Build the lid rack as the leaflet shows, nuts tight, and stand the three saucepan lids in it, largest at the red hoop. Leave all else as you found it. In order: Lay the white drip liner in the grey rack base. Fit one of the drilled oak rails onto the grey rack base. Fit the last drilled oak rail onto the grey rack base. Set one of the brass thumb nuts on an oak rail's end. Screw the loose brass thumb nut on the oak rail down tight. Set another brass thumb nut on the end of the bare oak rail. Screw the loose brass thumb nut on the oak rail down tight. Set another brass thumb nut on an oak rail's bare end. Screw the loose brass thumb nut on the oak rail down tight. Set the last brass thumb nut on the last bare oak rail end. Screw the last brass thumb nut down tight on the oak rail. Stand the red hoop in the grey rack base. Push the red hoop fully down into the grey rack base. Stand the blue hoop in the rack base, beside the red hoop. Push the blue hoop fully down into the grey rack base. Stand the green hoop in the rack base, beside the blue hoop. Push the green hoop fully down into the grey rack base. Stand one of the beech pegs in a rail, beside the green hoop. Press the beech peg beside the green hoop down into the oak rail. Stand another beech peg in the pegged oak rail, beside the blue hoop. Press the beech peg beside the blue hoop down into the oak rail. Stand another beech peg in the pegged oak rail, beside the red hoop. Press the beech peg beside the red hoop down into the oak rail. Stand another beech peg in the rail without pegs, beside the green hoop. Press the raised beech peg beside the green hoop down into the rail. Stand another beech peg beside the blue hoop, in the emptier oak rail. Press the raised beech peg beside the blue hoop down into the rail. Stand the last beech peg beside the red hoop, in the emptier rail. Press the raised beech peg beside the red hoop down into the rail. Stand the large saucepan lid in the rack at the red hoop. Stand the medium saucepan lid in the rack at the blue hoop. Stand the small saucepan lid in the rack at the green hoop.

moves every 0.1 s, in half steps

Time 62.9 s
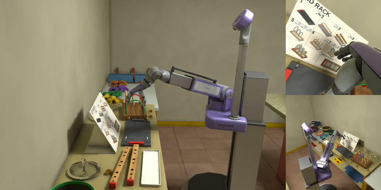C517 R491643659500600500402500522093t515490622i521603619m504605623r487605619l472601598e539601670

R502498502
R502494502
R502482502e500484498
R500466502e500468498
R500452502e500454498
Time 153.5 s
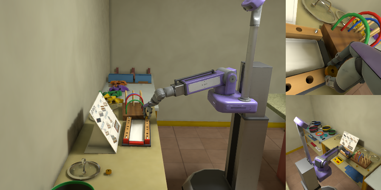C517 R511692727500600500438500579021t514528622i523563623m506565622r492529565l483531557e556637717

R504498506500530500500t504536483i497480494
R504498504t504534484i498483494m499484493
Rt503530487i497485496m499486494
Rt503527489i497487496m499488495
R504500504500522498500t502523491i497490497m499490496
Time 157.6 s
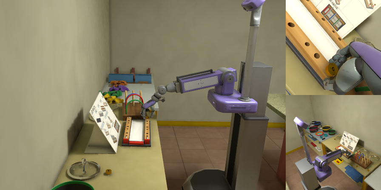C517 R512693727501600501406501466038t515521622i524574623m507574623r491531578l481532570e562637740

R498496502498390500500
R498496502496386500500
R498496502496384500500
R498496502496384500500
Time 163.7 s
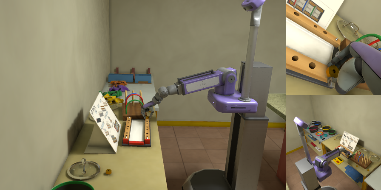C517 R511693726499600499402499522020t508528621i524561622m506567623r492529563l483531556e563638729

hold
R503498510502486498500t511526489i498491497m500484493
R502498508502472498500t505512497i499496499m500493498r500500499
R500498508502464498500t499500500i499500500m499500500r500500501
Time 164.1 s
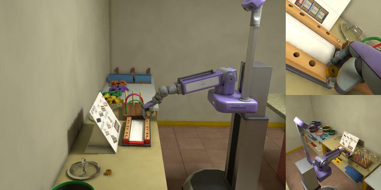C517 R511693726500600499401500510022t511527622i525563623m507567623r493529563l483531556e563637731

R500498508502466500500t497500500i499500500m499501500r499500500
R500498506500478500500t497500499m500501500r500500499
R502500506500490500500t498501499i500500499m500502500r500500499
Rt500499499i500500499m500503500
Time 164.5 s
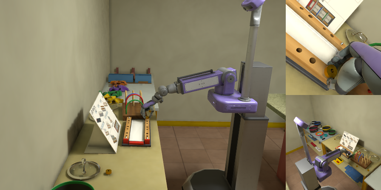C517 R511693727499600500400499497026t508525621i525565623m506568623r493529564l483531556e563637735

Rt502495500i500505500m500506500r500500503l500500502
Rt504494500i499510500m500507500l500500504
Rt505496501i499511501r499501509l500500507
Rt505503501i499501501m500497500r499502512l500501513
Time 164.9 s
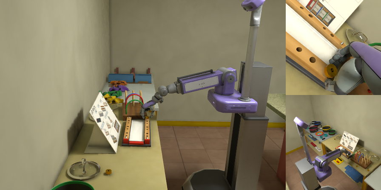C517 R511693727500600500400500497040t512520622i524575623m506575623r492529570l482531562e563637735

R500498500t503508501i500492501m501491500
Rt502511500i500487500m501488500
Rt501506500i500492500m500495500l500501502
Rt501500499i500495499m500495499
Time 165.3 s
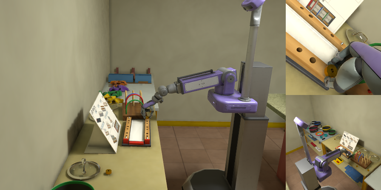C517 R511693727500600500400500497026t514525622i524565623m507566623r492531579l482532570e563637735

Rt502517494i498490498m499492496r500500498l500500499
Rt504533486i497483495m499484493r500499496l501499497
R502498502t506544477i496476492m499479489l501499496
Rr500499496l502499496
Rm498479489r500499496l502500496
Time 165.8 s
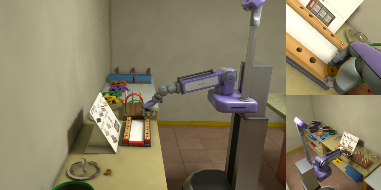C517 R511693727500600500400500497022t515527622i524564623m510564622r492530575l483531566e563637735

R502498502500506498500t505541478m495480490r500499496l501500496
R502500502500538498500t504538481i497479493m495481491r500499496l501499496
R502500502500574498500t504534484i497481494m498483492r500499496l500499496
R500498504500598500500t505529488i498484496m502485494r500499496
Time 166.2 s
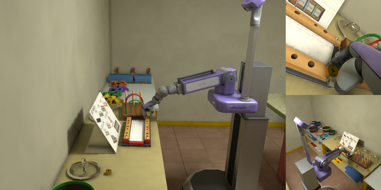C517 R511693726501600499404501529020t509529621i525563623m504565623r492529570l484530560e563637730

R500498504502596502500t508525490i497486496m502487495r500499496l500500498
R502498506502564502500t512522492i497488497m501488495r500499496l501501498
R502498508502530500500t515517495i497493498m500490496r500500496
R504498508t517513497i497496499m499492497l500501499
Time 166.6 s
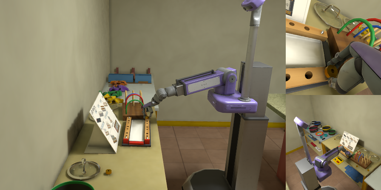C517 R511693727499600500421499561020t506528621i525562623m507564622r492528567l484531558e559638720

Rt514511498i497495499m499495499r500500497l500500499
Rt514516495i497492498m499494498r500500497
Rt514523492i497487497m500491497r500501498
R500498500500498500500t511519494i498489497m500492497r500501499
R500498500500484500500t504506499i499496499m500498499r499500500
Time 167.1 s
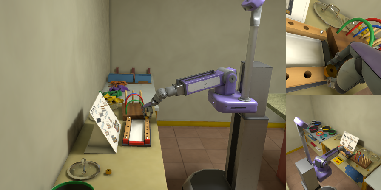C517 R511693727500600501421500561021t510528621i525563623m506563622r492529565l483531556e559638720

R500498498498470500500t500499500i500501500m500501500r500499501
R500498498498464500500
R500498500500466500500t500499500i500501500m500501500
R500498502500478500500t500499500m500501500
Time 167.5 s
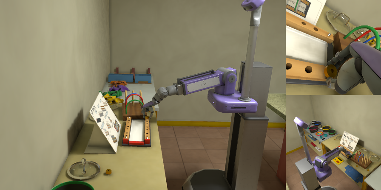C517 R511693727500600500409500541025t509525622i525566623m506565623r492528566l483531556e561637724

Rt500497500i500503500m500503500
Rt502494500i500508500m500508500r500501503l499500504
Rt504494500i499509499m500509500r500500503l499500505
Rt504497500i499506499m500506500r499502506l499501510
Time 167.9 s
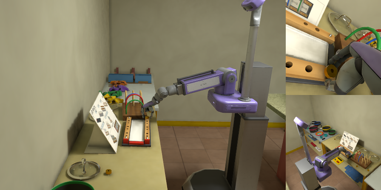C517 R511693727500600500408500539037t511521622i524572623m506572623r492528568l483530559e562637725

Rt504506500i499492500m500496500r499503510l499502511
Rt502511500i500489500m500491500l500502509
Rt501512500i500489500m500489500
Rt501500500i500496500m500496500
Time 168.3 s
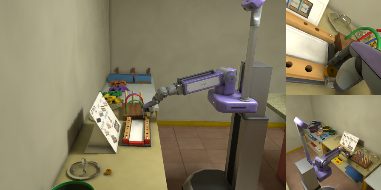C517 R511693727500600500408500540025t514526622i524566623m506566623r491531578l482532570e562637725

Rt501503499m500498500
Rt503520493i498489497m500492496r500499497l500500499
R502500500t504536484i497481494m499484492r500499496l501499496
Rt506543477i496476492m499480490r500499496
Rr500499496l502499496
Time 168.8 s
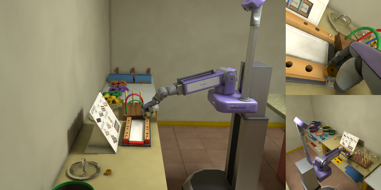C517 R511693727500600500408500540021t514528621i523565623m506563622r492530575l482531567e562637725

Ri497475492r500499496l502500496
R500498502500512500500t507540479m499482491r500499496l501500496
R500500502500546500500t507537481i499477492m500483492r500499496l501499496
R500500502500580500500t506534484i498480494m500485493r500499496l500499496
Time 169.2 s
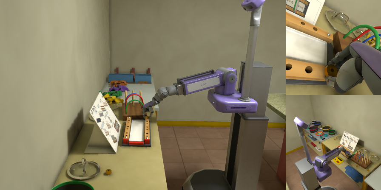C517 R511693727500600500413500550020t512528621i524564623m505563622r492529571l484531562e561637723

R500500502500598500500t507528488i497484495m501488495r500499496l500500496
R500498502500592500500t510524491i496488497m499489496r500499496
R502498504500558500500t515521493i496490497m499489496r500500496l500501498
Rt518519494i497491498m499490496r500500496
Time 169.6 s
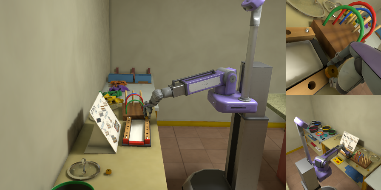C517 R511693727499600500453500588020t504529620i525562623m507566623r492528567l483531558e551638712

R504498504500504498500t520518495i498492498m499489496
Rr500500497
Rt515519494i497488497
R498498500t507509498i498495499m500497499r500500499
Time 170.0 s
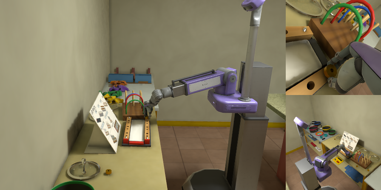C517 R511693727500600500454500589020t507529621i526564623m506564622r492528565l483531557e551638712

Rt499500500i499500500m500501500r500500501
Rt500499500i499501500m500502500
Rm500502500
Rt501499500i500501500
Rt501498500i500502500m500502500
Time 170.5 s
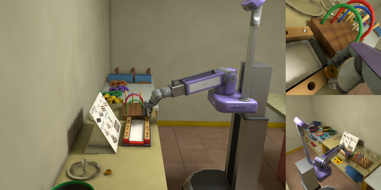C517 R511693727500600500455500589025t504526621i525566623m506567623r492528566l483531557e550638712

Rt503495500i500506500m500506500r500500502l500500502
Rt508492500i499510500m500511500r500500503l500500507
Rt508493501i499509500r499503506l500500505
Rt506496501m500505500r499502506l499501508
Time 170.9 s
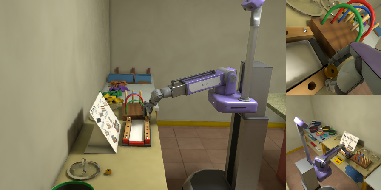C517 R511693727500600500455500589041t511520621i525575623m506576623r492529570l483531562e550638712

Rt503499501m500500501r499502506l499501505
R502498502t502500500m500499500r500500505l499501504
R502482504500496500500r500501503l500501502
R500458508500488500500r500501502l501500504
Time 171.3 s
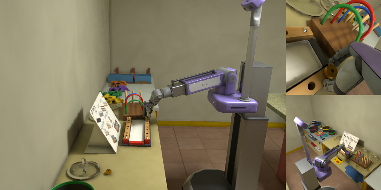C517 R511692727500600500454500589043t514518622i524577623m506576623r491531576l482532567e550637712

R499430524500484500500
R499412546500486500500r500500501l500500503
R496400566500488500500
R495396578500490500500
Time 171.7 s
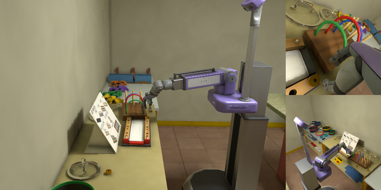C517 R511679733500600500446500584043t515518622i524577623m506576623r491532578l482532570e553624720

R494404593500488500500
R495420607500486502500
R493440619500484502500
R492456627500482500500
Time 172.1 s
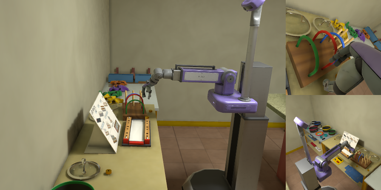C517 R509661752500600499439501579043t515518622i524577623m506576623r491531579l482532570e554611738

R490472633502482500500
R492486635502482502500
R492496637502482502500
R492500637500482502500
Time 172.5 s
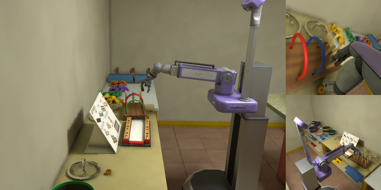C517 R507656781500600500428501570043t515518622i524577623m506576623r491531579l482532570e554608762

R490500635500482500500
R490500635502482500500
R492512633502482502500
R494530627502482502500
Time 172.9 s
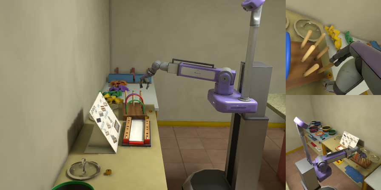C517 R505657808500600499420501560043t515518622i524577623m506576623r491531579l482532570e553608786

R495560609500484502500
R493590587500488500500
R494610570502492500500
R496614562502492500500
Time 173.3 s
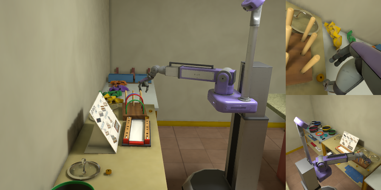C517 R503673827500600499415501552043t515518622i524577623m506576623r491531579l482532570e551621804

R499598550500492500500
R500574540
R499540522500498502500
R500516508
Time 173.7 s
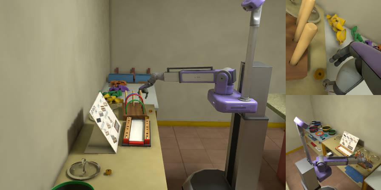C517 R503688835501600499413501549043t515518622i524577623m506576623r491531579l482532570e550635813

hold
hold
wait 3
R500498498
hold
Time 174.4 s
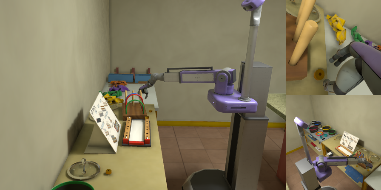C517 R503689835500600499413500549043t515518622i524577623m506576623r491531579l482532570e550635812

hold
hold
R498520496502500500500
R496540494
R496558494
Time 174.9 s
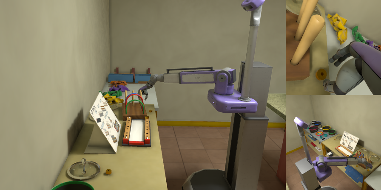C517 R502693835500600500413500549043t515518622i524577623m506576623r491531579l482532570e550638812

R498558496
R500552498
R500536498
R500518500
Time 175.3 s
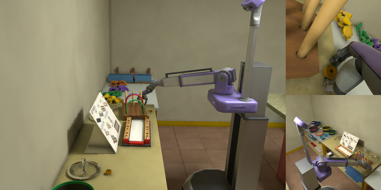C517 R502703834500600500413500549043t515518622i524577623m506576623r491531579l482532570e549647811

hold
hold
hold
Rt500503500i499494500m500497500
Rt500507500i499490499m500494500
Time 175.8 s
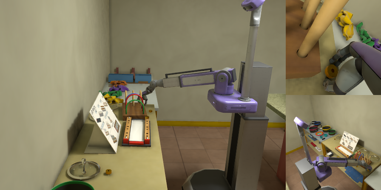C517 R502704834500600500413500549040t515520622i524574623m506575623r491531579l482532570e549648811

Rt500510500m500491500
R502500500t500510500i500493500m500490500
Rt500503500i500497500m500496500
Rt501500500i500502500m501500500
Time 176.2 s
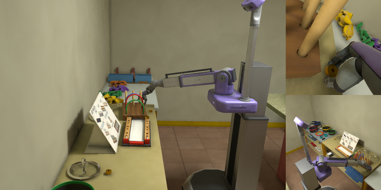C517 R502704834500600500413500549026t515526622i524567623m506568623r491531579l482532570e549648811

Rt501505498i500500499m500498499r500500498l501500499
Rt501510497i500497499m500496498r500499496l501499497
Rt501511497i499495499m500494498l502499496
Rr500499496l502499496
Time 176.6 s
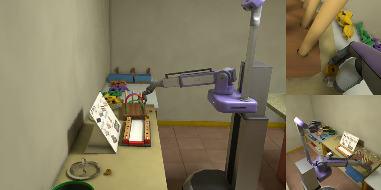C517 R502704834500600500413500549025t515528621i523567622m506568623r491531576l483531567e549648811

R502484500500498500500t500510497m500494498r500499496l502500496
R502458500500492500500r500499496l501499496
R502422498500476500500r500499496l501499496
R500390496500452500500i500495499r500499496l500499496
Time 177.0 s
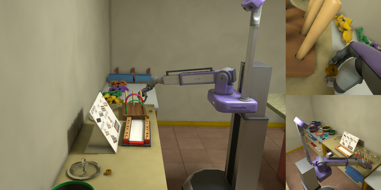C517 R502694834500600501408500539024t515528621i523567622m506568623r492529572l484530561e550642813

R500370494500432500500r500499496
R500360492500420500500r500499496l500500498
R500356492498416500500r500499496l500501498
R500354492498416500500
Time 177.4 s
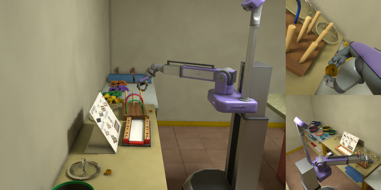C517 R502667832500600501401500486024t515528621i524567622m506568623r492528567l483530558e550619823

R502370494498426500500r500500496
R502400496498442500500
R502434496498462500500
R500468498498482500500
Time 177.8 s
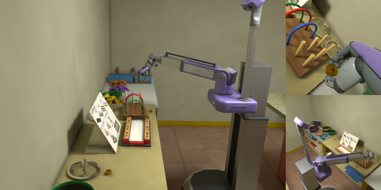C517 R502650832499600501411500454024t515528621i524567622m506568623r492528566l483531557e545602832

hold
hold
hold
B501502500
B502508500
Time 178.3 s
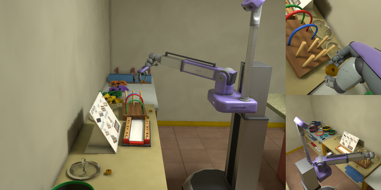C517 R502649831500600500412500452024t515528621i524567622m506568623r492528565l483531557e544601833

B504518500
B507528499
B510536499
B512544499
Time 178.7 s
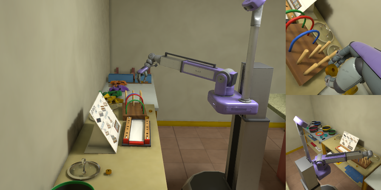C517 R499649821500600500412500452024t515528621i524567622m506568623r492528565l483531557e542601822

B513551499
B515557498
R502498498 B516563498
B518568498
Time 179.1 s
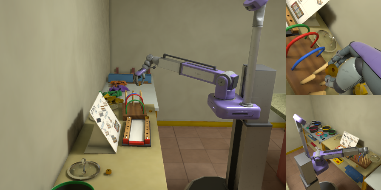C517 R494649799500600500412500453024t515528621i524567622m506568623r492528565l483531557e537601800

B518570498
B518570498
B518570498
B518568498
